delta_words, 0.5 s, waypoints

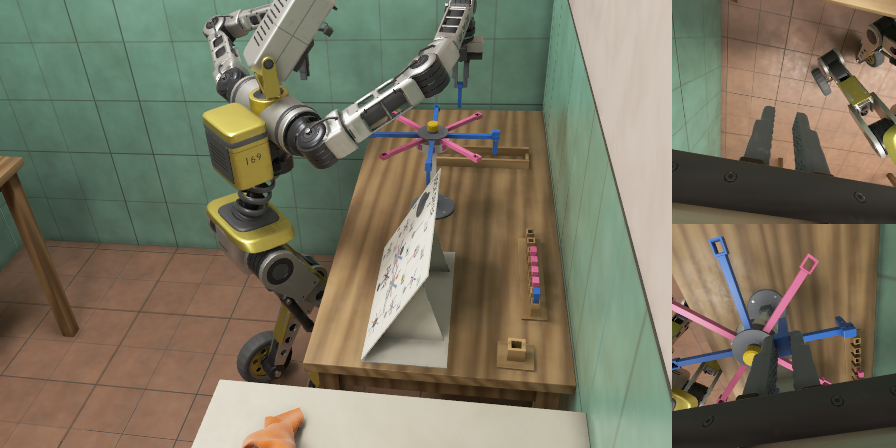R 276 795 1754, 0 100 -1, 98 0 -17, 15. L -163 849 2018, 0 100 0, -23 0 -97, 20. Base. Camera 1165, -5 58 82, 100 8 0

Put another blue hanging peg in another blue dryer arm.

R left 51 down 41 away 116 tipaway 0 close 15 L right 0 B500500500
